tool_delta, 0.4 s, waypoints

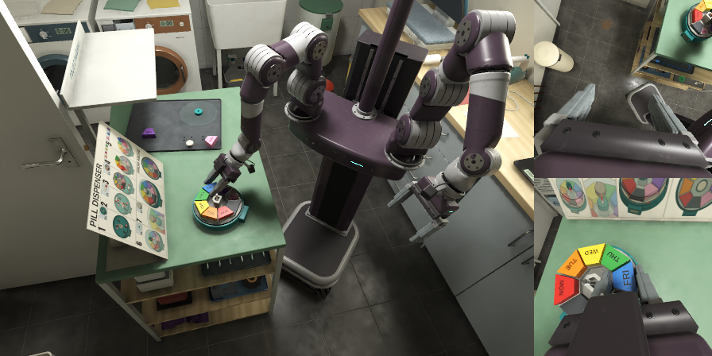R -162 937 688, -61 72 -33, -48 0 88, 44. L 382 702 423, -42 90 -12, -31 -1 95, 94. Base. Camera 1009, 3 79 62, 100 -4 0

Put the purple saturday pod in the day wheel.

R531515472498500502500 L500500500 B500500500
